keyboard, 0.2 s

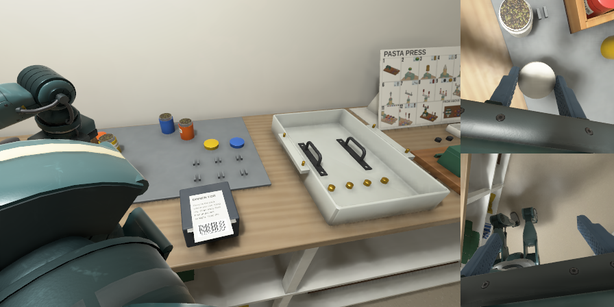R 453 54 -24, 0 100 0, 71 0 -70, 110. L -368 340 370, -25 96 9, 32 -1 95, 51. Base. Head 45 39. Camera 454, 0 63 78, 100 0 0

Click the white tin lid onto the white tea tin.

L> x11 B -5 4 0.0
